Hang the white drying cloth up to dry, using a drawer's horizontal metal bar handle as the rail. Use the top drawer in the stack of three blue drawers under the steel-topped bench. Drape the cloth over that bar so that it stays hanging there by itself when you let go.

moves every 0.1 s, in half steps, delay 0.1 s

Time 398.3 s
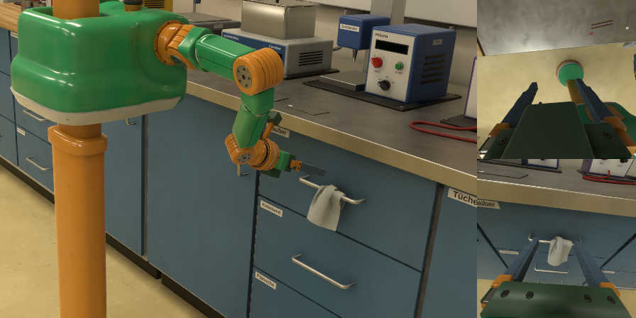C519 R547622591569537562566500425072e510554530 L467541683501600499567499425080e425507670

hold
R496500498
hold
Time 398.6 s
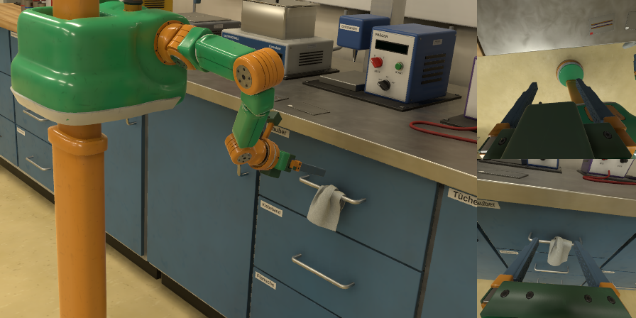C519 R547622590569537562566500425072e510554530 L467541683501600499567499425080e425507670

hold
R498500500
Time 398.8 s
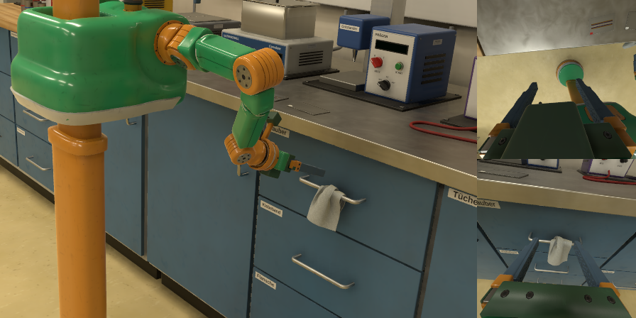C519 R546622590569537562567500425072e510554530 L467541683501600499567499425080e425507670

hold
hold
